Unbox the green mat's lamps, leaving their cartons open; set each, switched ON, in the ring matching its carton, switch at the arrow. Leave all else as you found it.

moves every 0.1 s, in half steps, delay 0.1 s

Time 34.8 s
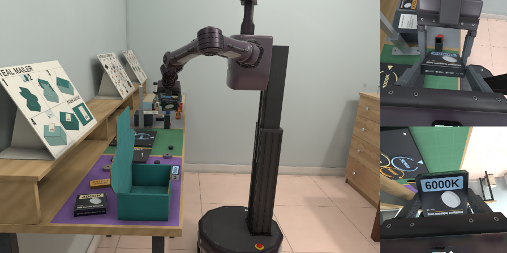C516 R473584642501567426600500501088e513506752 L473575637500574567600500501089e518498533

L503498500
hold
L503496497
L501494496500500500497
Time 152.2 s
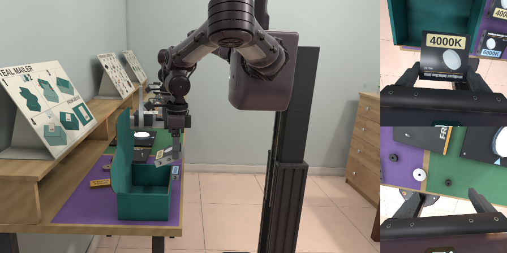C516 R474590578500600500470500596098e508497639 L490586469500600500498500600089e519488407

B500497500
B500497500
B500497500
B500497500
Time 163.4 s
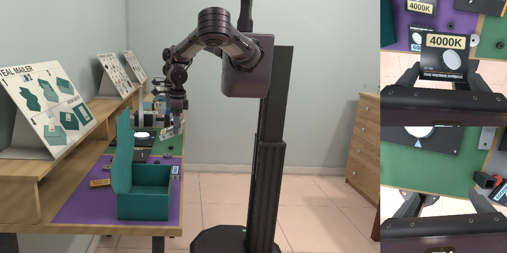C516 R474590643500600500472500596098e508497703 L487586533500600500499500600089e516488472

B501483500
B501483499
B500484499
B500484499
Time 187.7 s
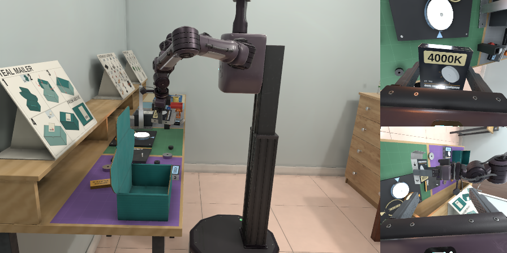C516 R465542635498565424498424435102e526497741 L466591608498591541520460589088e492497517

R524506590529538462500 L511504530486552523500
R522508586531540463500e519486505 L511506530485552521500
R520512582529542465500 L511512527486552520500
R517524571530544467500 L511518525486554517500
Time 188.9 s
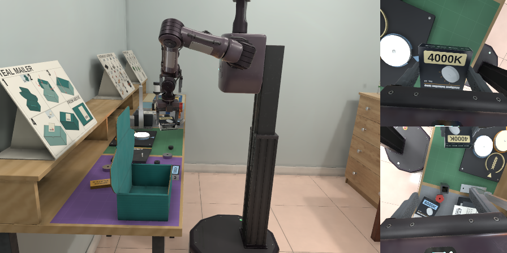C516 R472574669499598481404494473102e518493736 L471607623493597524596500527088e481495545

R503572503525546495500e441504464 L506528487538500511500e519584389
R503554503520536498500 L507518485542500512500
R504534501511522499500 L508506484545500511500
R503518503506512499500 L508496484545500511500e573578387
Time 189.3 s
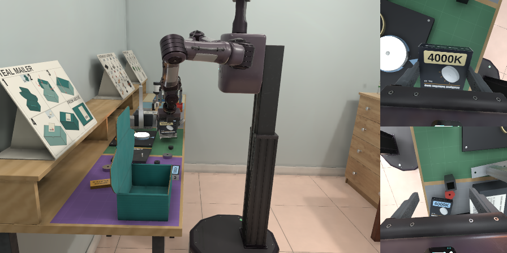C516 R472589670500600498400500504102e508495730 L472613620486585550596500526088e488510521

L507488482544498513500e585580394
L505486478542498512500e577554423
L507484482539500512500e569546445
L506484484535500511500e556536461
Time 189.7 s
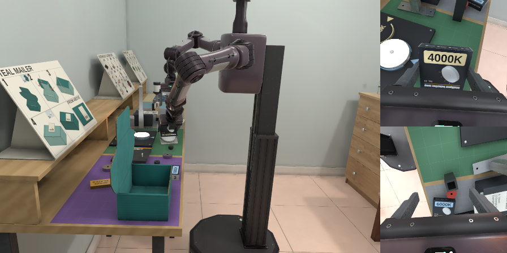C516 R473590670500600500400500508102e508495729 L473610616479563575596500527088e506524503

L503482487529500509500e538522477
L502482494521500507500
L503484500513500503500
L504486501507502501500
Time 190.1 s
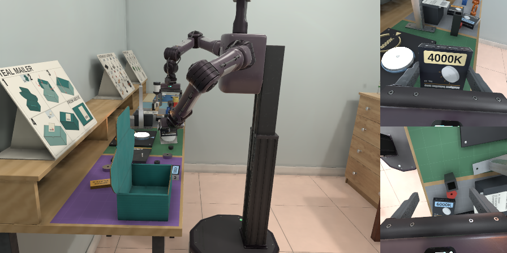C516 R473590670500600500400500508102e508495729 L473607614476546585596500527088e512527499

L502490501504500501500
L502494501
R503500500
hold
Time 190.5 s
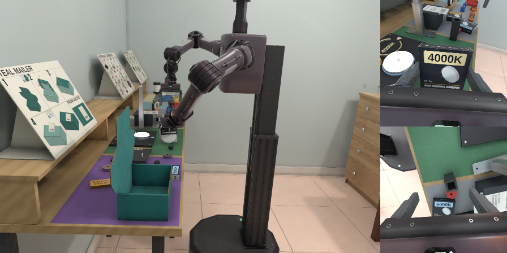C516 R472590670500600500400500508102e508495729 L473605614476544587596500527088e512527498

hold
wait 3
R501498498 L503500497
hold
hold
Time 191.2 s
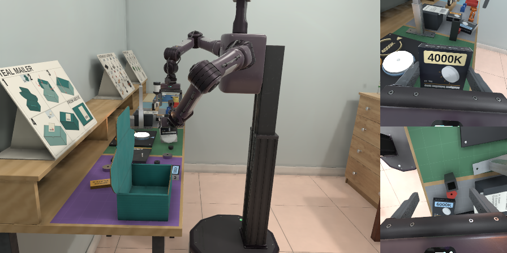C516 R472590670500600500400500508102e507495729 L473605614476544586596500527088e513527498

R503500500
hold
L502500504497500500500
R503498500 L501502508491500498500
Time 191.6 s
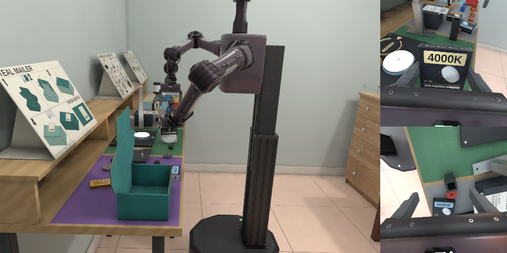C516 R473590670500600500400500508102e507495729 L473606614476545586596500527088e512527499

L499506514481500495500
L496510517472502493500
L495512522466502490500
L495514525464500491500
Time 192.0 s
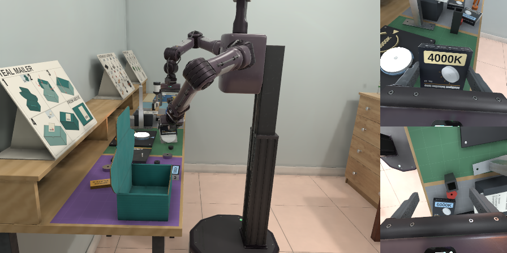C516 R473590669500600500400500508102e507495729 L472608618479561576596500526088e505524503

L495516527464500491500
L495514527468500492500
L493510530477500494500
L492504535487500497500
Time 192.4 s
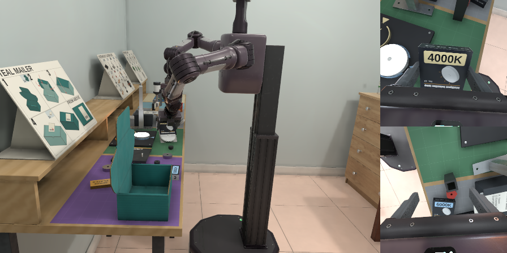C516 R472590670500600500400500508102e507495729 L470611624484579560596500526088e493522516

L492502535493500499500
L491500536
L492500538498500499500e477502543
L492500538e478498542
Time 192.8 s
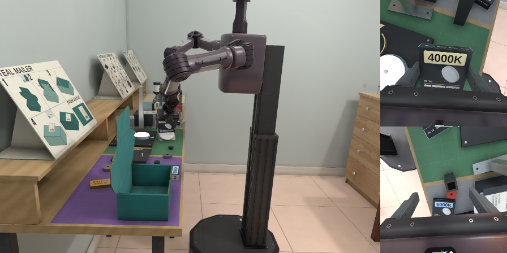C516 R473590670500600500400500508102e507495729 L468612633485581556596500527088e487522526

L492496535498500499500e481498542
L493490533e485500537
L495478525497500500500
L498464512
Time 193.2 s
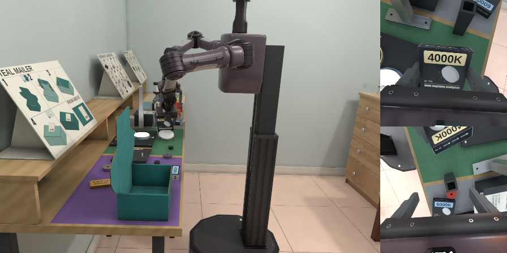C516 R472590670500600500400500508102e507495729 L466610640485582555596500526088e483521533

L500448500493500499500
L503440490487500497500
L506446487485500496500
L507460488487500497500
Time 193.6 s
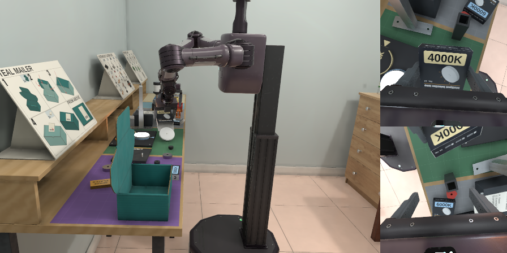C516 R473590670500600500400500508102e507495729 L466598639486586549596500527088e482513535

L506476492491500498500
hold
hold
hold
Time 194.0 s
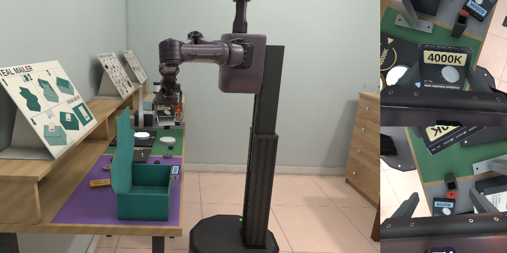C516 R473590670500600500400500508102e507495729 L467595638487588545596500527088e482510536

hold
hold
hold
hold
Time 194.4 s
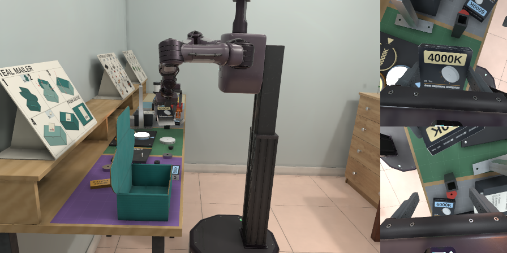C516 R473590670500600500400500508102e507495729 L467595638487588545596500527088e482510536

hold
hold
hold
hold
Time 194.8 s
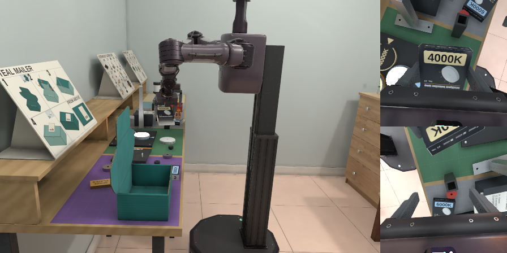C516 R473590670500600500400500508102e507495729 L467596638487588545596500527088e482510536

R503498497500500500504 L501498496
R503500484 L503498487500496497500
R503504468 L505498473497492495500
R502508444 L505496453495484491500
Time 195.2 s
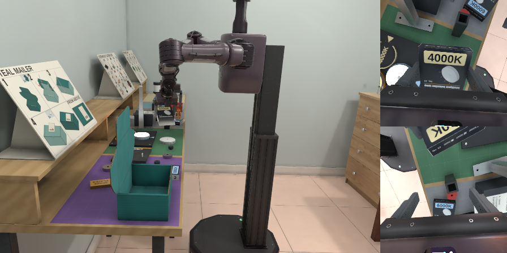C516 R473591667500600500400500508102e505495727 L467595636488589544595499530088e482510534

R501510423 L506494433492476485500
R502514403e434498422 L507494413488470483500
R503516393500498500500 L509494401486466483500
R502516390 L512494398486464483500e528484450
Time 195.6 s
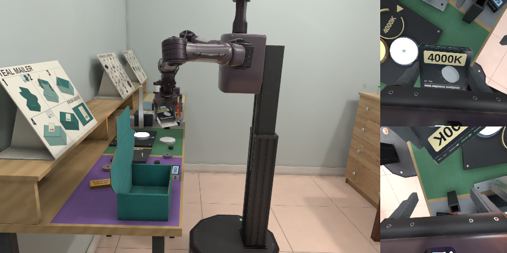C516 R472594647500600500400500507106e492495711 L468594618490594534586491551088e487508524

R504516392 L512492398486464483500e531482450
R504516392 L510492400484464484500e532486452
R503516393499498502500 L510494400483462486500e533488454
R503522406 L510494400485462487500e535490461
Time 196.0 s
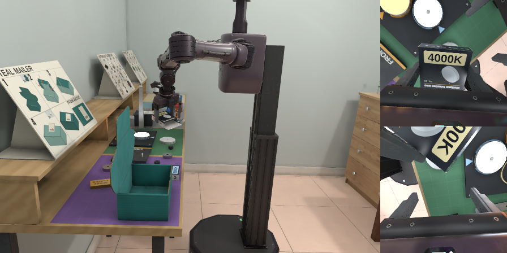C516 R473598622500600500400500506106e481499689 L470593595494598521566488574088e495504512

R501528423 L509492401483462489500
R504532449 L510492400483462489500
R503532471 L509492404482462490500e534484468
R502526491 L511492415484466492500e529474477
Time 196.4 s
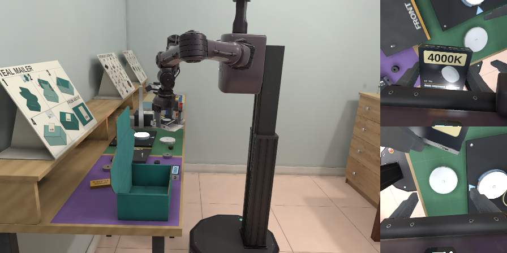C516 R473605609500600500400500506106e479504676 L472592572498600508541494591088e504502503

R502516501 L508492431487472494500e524474484
R500508503 L507494451490480497500e516482490
L504496470493488499500e508486496
L503498487e502492501
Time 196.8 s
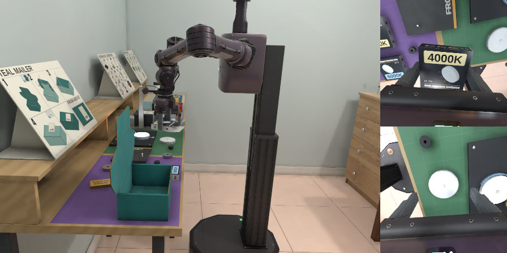C516 R473608609500600500400500506106e479506675 L473591560500600500525500597088e509497500

hold
hold
hold
L502498501
hold
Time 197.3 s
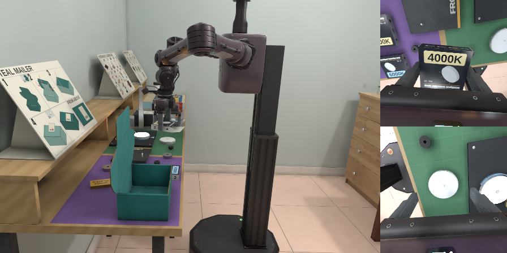C516 R472608609500600500400500506106e479506675 L473591560500600500525500597088e509497500

R502498504
hold
hold
hold
R503508503501510498497
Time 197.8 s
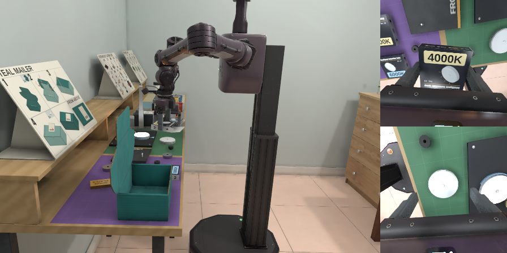C516 R472608609500600500400500506106e479506676 L473591560500600500525500597088e509497500

R503518503500524497500
R503528503497540495500
R502538504496554492500
R502542504496550492500
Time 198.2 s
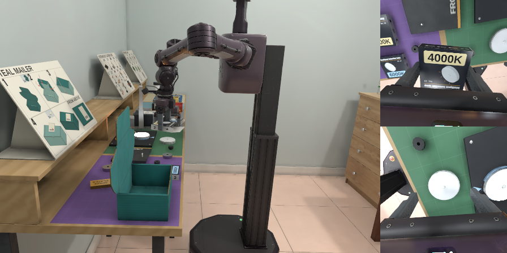C516 R473613610503600498404503529103e479513677 L473591559500600500525500597088e509497500

R503540503498538493497
R503534503500522497500e501524493
R503528503500508500496e501514493
R502520501e501512493
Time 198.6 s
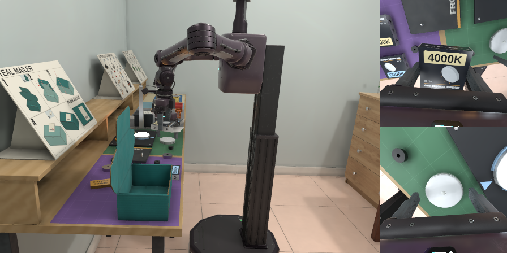C516 R473622610507600497415507551096e479519677 L473591560500600500525500597088e509497500

R502514501500500500497
hold
R503500503499500502497
hold
